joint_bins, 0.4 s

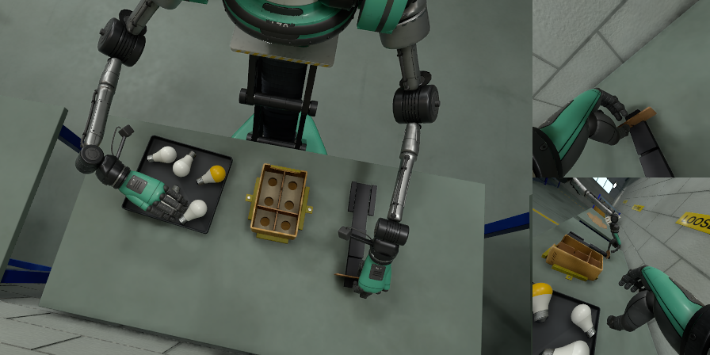R joints 26 42 -20 83 100 -72 -70, 492 -203 1030, 10 36 -93, 24 89 37, 64, tips 15 7 125, 21 86 126, 4 87 125, -12 87 122, -28 89 109. L joints 26 31 -19 73 29 -55 10, 581 326 912, 0 1 -100, -100 -1 0, 14, tips 15 -34 124, 23 -63 125, 6 -62 125, -10 -40 65, -21 -39 59. Torso joints 417. Base. Camera 651 85 1941, -28 -6 -96, -20 98 -1

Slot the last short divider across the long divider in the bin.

128 128 128 128 128 128 128 170 128 128 128 128 128 128 128 128 128 128 128 128 128 128 128 128 126 127 121 129 134 124 43 128 131 128 128 128 129 128 127 129 128 128 129 128 128 129 128 128 128 128
